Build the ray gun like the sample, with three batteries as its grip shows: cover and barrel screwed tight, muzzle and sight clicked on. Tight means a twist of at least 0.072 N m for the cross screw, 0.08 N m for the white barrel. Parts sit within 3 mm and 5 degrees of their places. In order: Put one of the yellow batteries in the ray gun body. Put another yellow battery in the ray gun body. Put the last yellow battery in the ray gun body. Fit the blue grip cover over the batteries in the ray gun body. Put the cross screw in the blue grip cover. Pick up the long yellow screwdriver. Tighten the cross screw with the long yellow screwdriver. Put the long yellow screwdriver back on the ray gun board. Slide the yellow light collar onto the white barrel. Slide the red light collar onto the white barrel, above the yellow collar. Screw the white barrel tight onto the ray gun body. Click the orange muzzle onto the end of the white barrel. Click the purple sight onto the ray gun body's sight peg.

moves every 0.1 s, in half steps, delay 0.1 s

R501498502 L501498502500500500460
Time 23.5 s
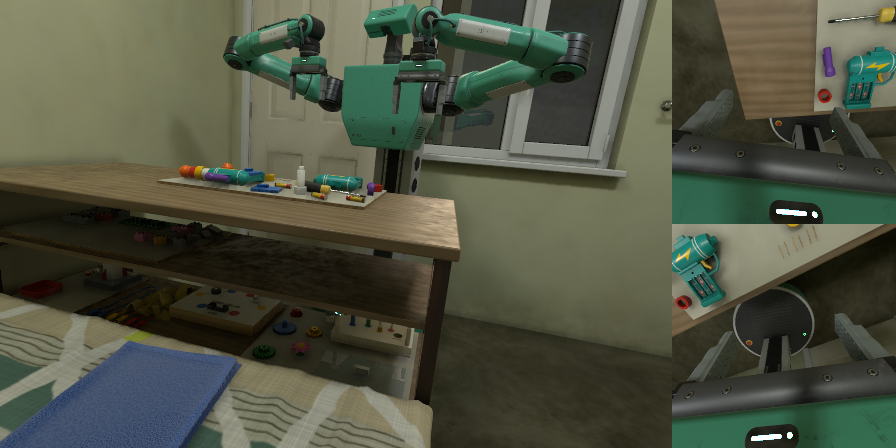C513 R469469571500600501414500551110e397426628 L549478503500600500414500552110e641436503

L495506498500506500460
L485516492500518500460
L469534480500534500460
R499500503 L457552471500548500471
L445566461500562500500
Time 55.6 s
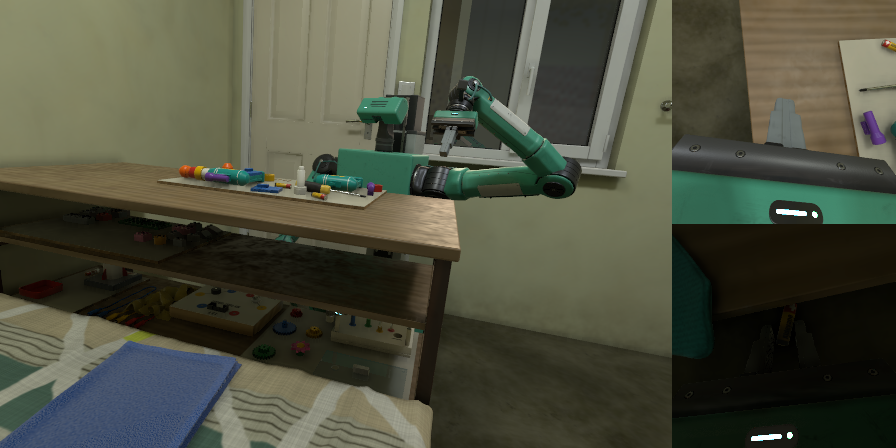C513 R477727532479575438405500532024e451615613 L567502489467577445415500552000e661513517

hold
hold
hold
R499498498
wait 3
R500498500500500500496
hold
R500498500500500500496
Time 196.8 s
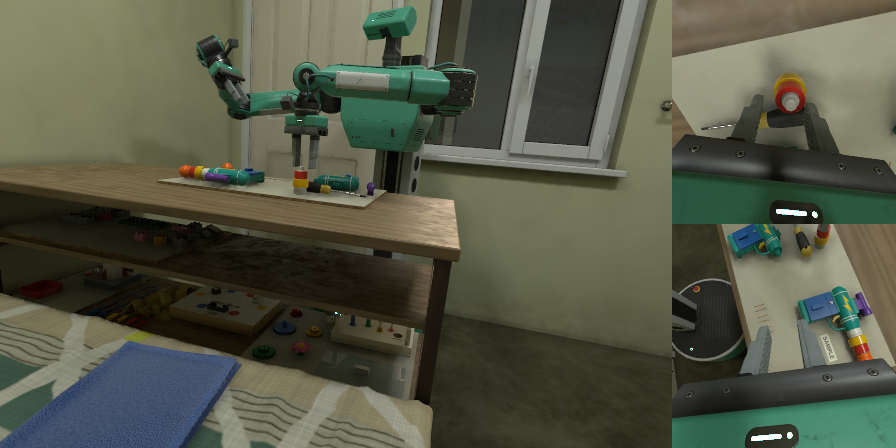C513 R423477554558576470466489407030e390472655 L480515490500600500420500560046e574461493

R572542423479444541500 L611468482e600482483
R574544418480442543500 L623480480
R573544416479442541500 L623482480
R571544417479442541500e531502388 L621484481
R571544417480440540500e538498389 L619484482
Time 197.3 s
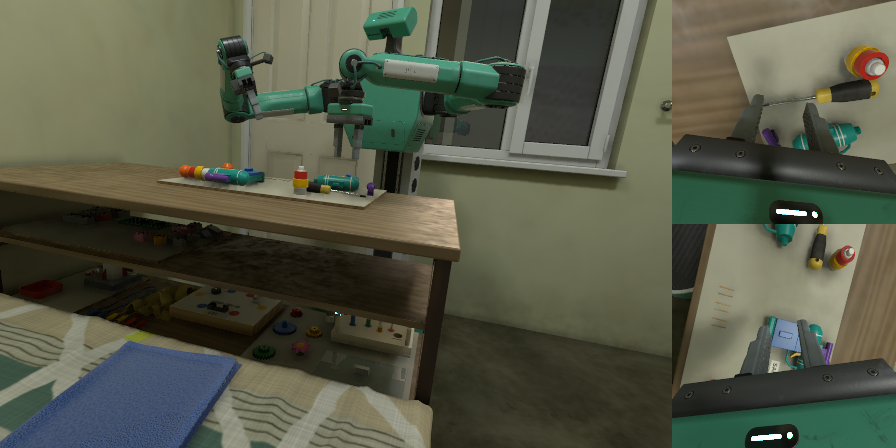C513 R441490532539590480525469408030e396476625 L510509484500600500420500560046e604458490

R572544419487436534500e547494384 L609488483
R573546420494432531500 L594494484
R571544420499432528500 L564502489
R571542420499432528500 L538508495
R569542421499432528500 L516506501
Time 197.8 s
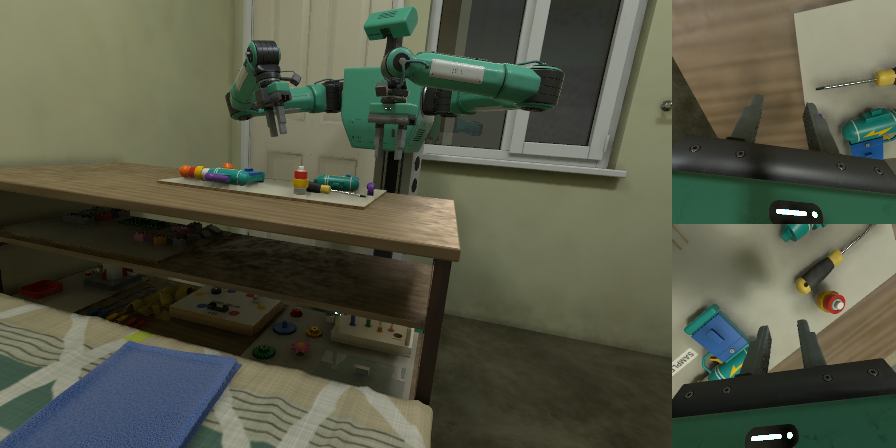C513 R460502509521598494581479445030e411473594 L531508480500600500420500560046e623458494

R568542423499432528500
R560538430500440525500
R550536440500450521500
R531530461499466514500
R517524480498480508500
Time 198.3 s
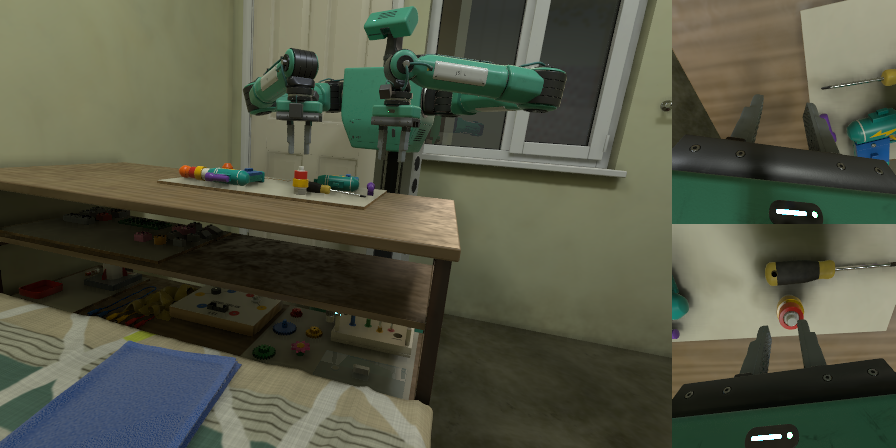C513 R475512492501600501600499491030e432470574 L532509480500600500420500560046e624458494

R505514493
L499498503
R499500503500500500500
R499498503
hold
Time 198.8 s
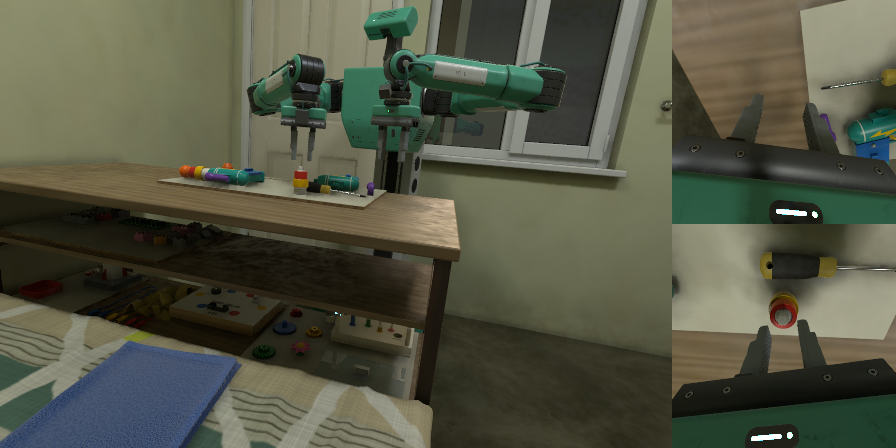C513 R475514491500600500600500495030e434470573 L532509480500600500420500560046e624458494

hold
hold
R497498504 L497496504
R497496504 L496496505
R497496504
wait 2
R501512506
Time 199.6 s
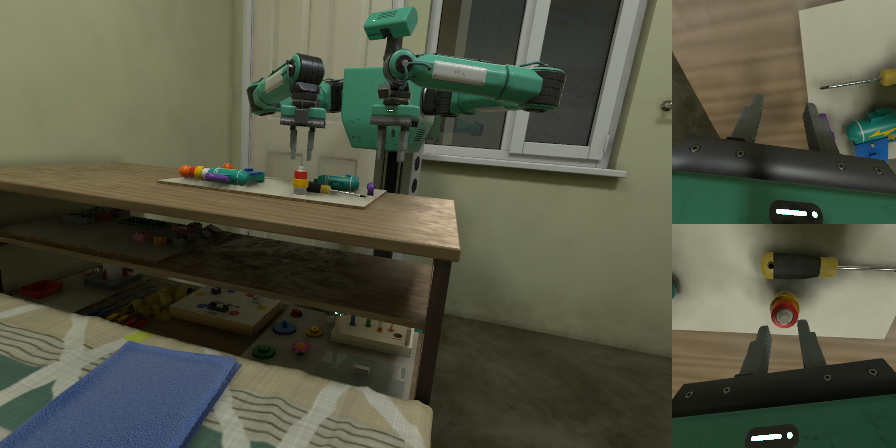C513 R475514491500600500600500495030e433470573 L532509480500600500420500560046e624458494

R500524509
R499528507
R500524504
R499514503e502500499
R499504503e502498499
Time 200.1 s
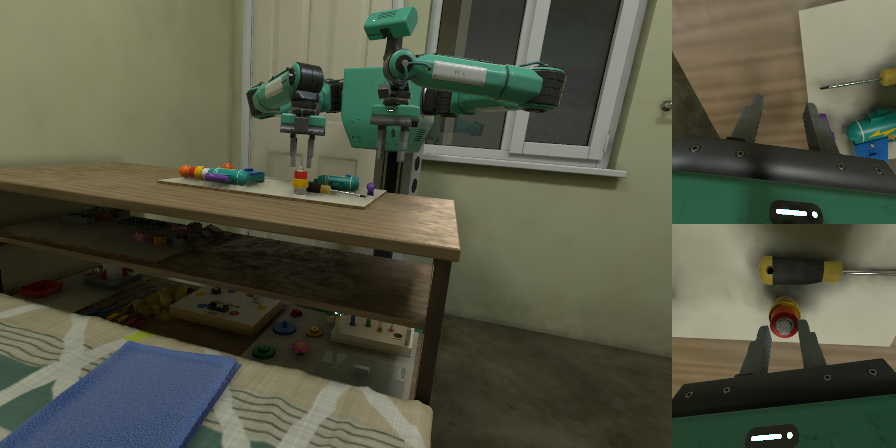C513 R475520492500600500600500495030e433473574 L532509480500600500420500560046e624458494

Re502498499
R500498504499500498470
R499498503
R499498503500500500500
R501498502
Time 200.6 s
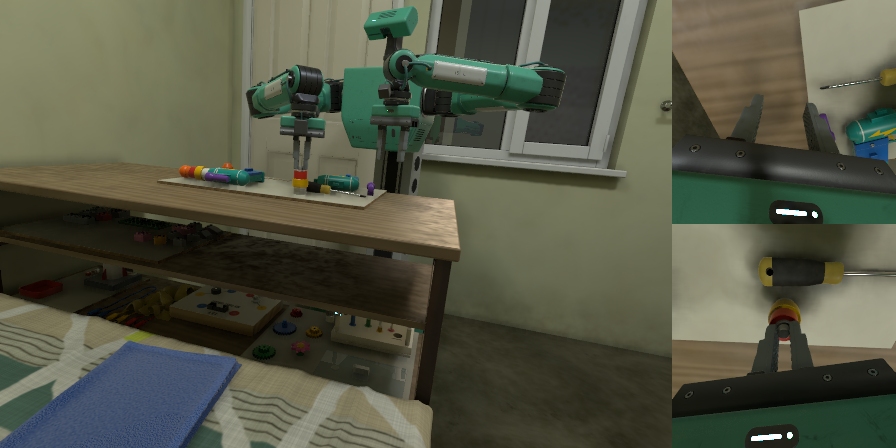C513 R475520492500600500600500495012e432472574 L532509480500600500420500560046e624458494

hold
hold
hold
R497482504 L494500519500496500538
R495464507 L487504536500494500500
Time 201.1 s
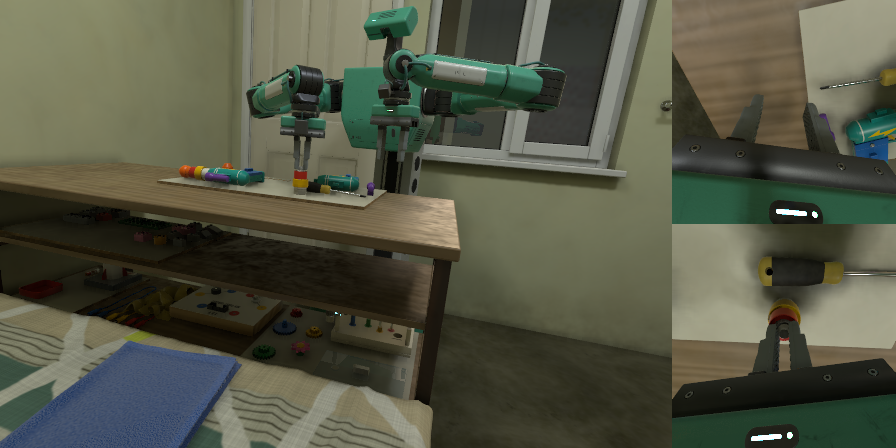C513 R475519492500600500600500495012e432472574 L531509481500600500419500559054e623458494

R484444522 L480508560500490500500
R471434540 L471512581500486500500e471502493
R452436564 L463514601500484500500
R437448581e426478562 L459516610500482500500
R428454590e418460575 L457518616500480500500
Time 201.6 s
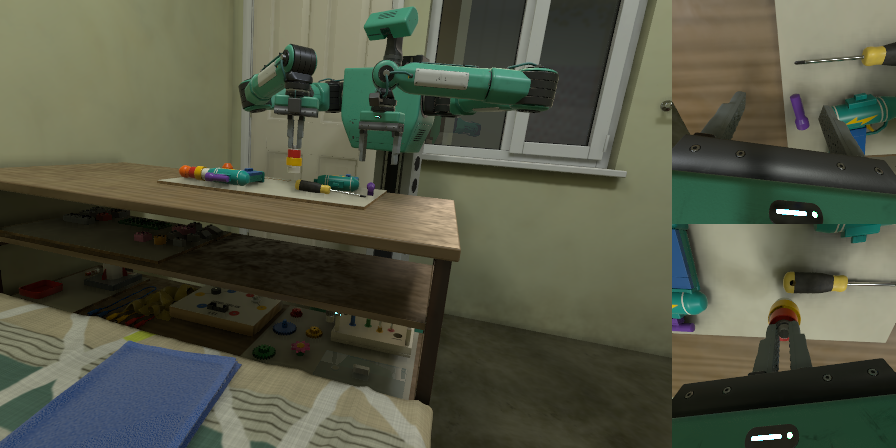C513 R466505504500600500600500495012e420466583 L524513503500600500413500548084e616459492

R429458592e424464579 L460518616500480500500
R429458592e432478581 L462520615500480500500
R430458589e437470586 L460518612500480500500
R435462582e445460584 L464518603500482500500
R447470571e459470572 L471518586500486500500
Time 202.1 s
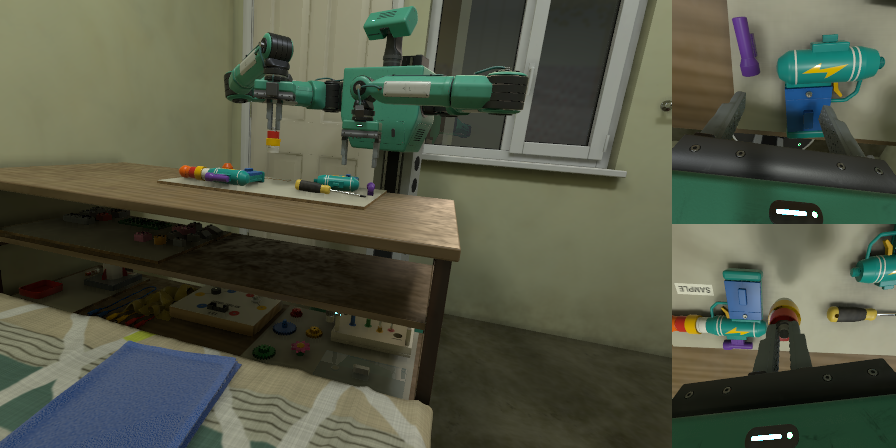C513 R447494527500600500600500495012e402457606 L513518532500600499405500532084e596463490

R464482551 L480518560503490501500
R477494533 L489520535503494501500
R490500515 L498512513
hold
hold
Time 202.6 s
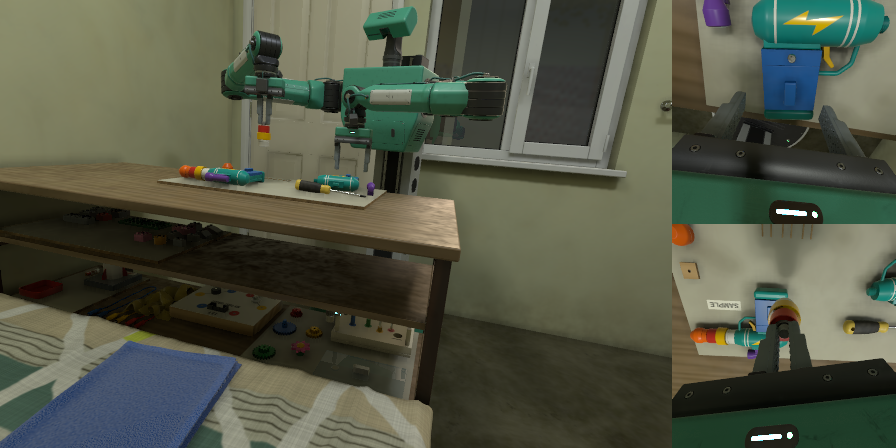C513 R441492535500600500600500495012e398455614 L510522541500600500404500527084e588466491

L501498502
hold
hold
R503498501
R504498500 L503500501
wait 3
L497502499500488500500
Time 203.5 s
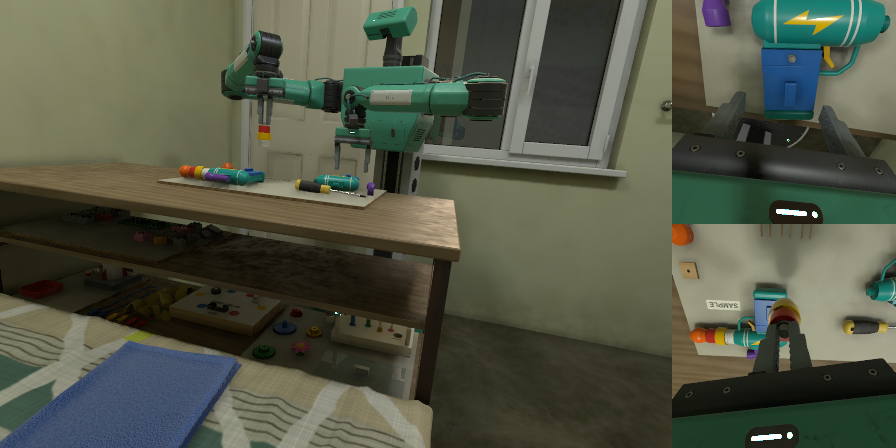C513 R442493534500600500600500495012e398455614 L510522541500600500404500527084e588467491

L491506496500478500500
L491516496500478500500
L494528497498484501500
L497536499498490501500
L501538502
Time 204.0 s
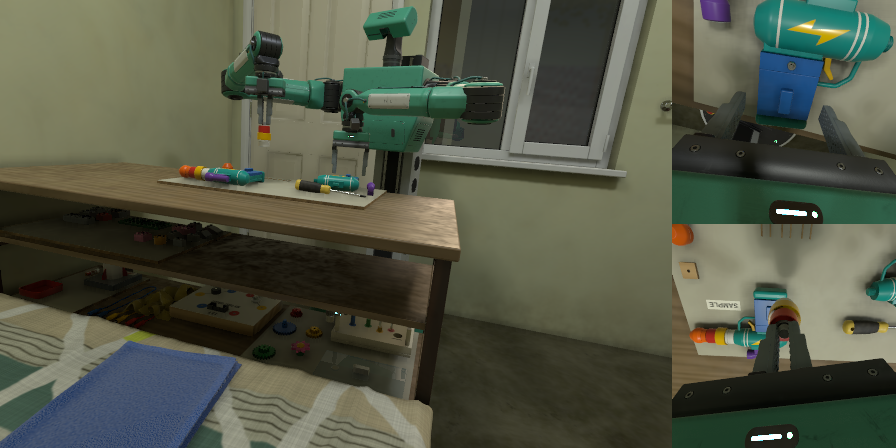C513 R442493534500600500600500495012e398455614 L508527540500600500401500513084e587471492

L501536502
L501528502500500500460
L501514502500500500460
L503502501500500500460
L503498501500500500460
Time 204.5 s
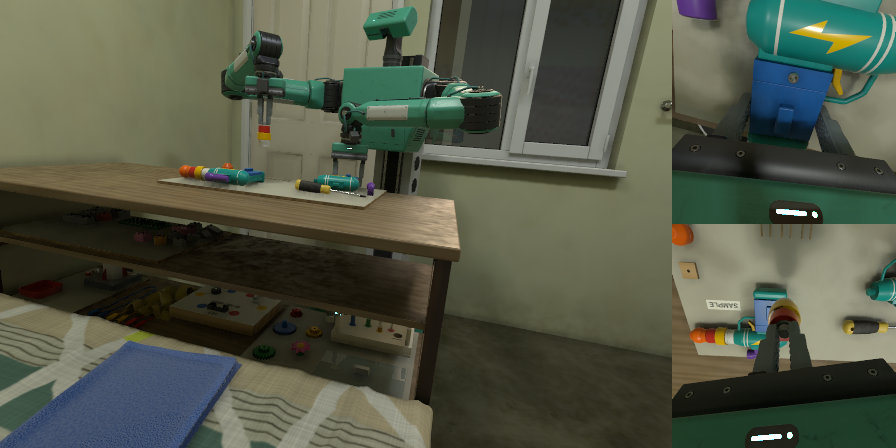C513 R442493534500600500600500495012e398455614 L508534540500600500401500512064e587474492

R504496500499500498500 L502496499500502500490
R515488499493500490500 L501484497501504506490
R529478498487500480500 L499470494503506514490
R546462498479500464500 L495456487510514531500
R563450496471500450500 L491446480515524546500
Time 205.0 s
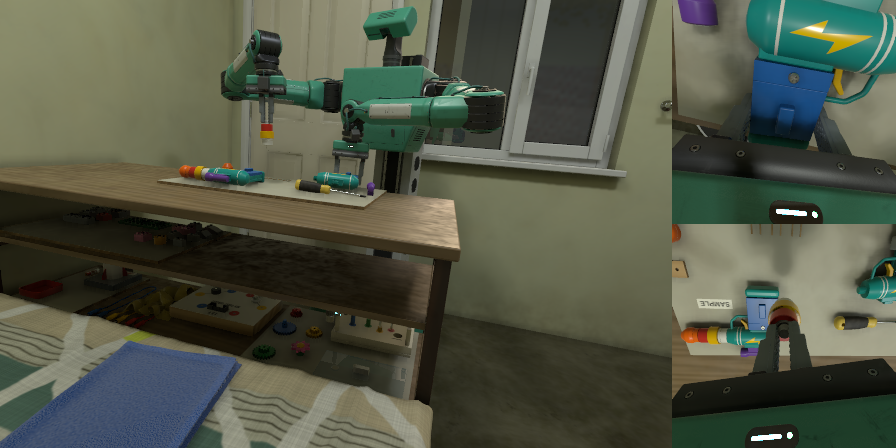C513 R446490534510599494599489495012e396458617 L508530539493600503401493515064e595473492

R576440494465500442500e485538544 L491442475519530558500e628504511
R579436492463500438500e488544542 L493442474521532561500e631510521
R576450489467500443500 L495444473520530559500e617516528
R568474487475500457500 L494450476517526554500e595520529
R549498485485500476500 L495462482513520541500
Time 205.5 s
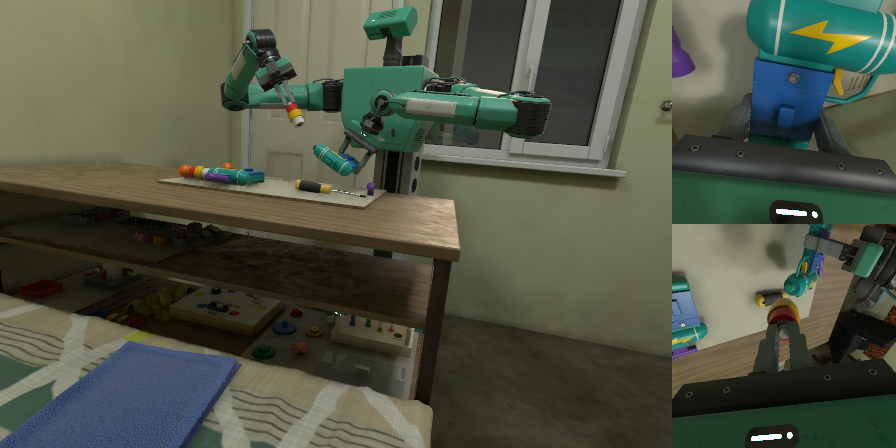C513 R465476531555576467582443505012e394469626 L506516532450582527425443534064e625476497

R532512488 L498474488508512528500
R513510495499500498500 L500486496503506514500
hold
hold
R501498502
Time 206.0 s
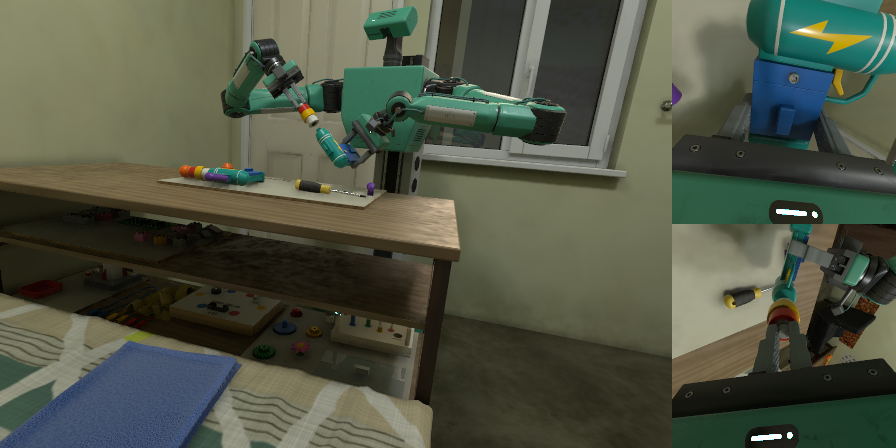C513 R470478529560571463578438508012e395471625 L505512530439571536439429536064e631478499

hold
hold
R503500501
R505502502
R507506501
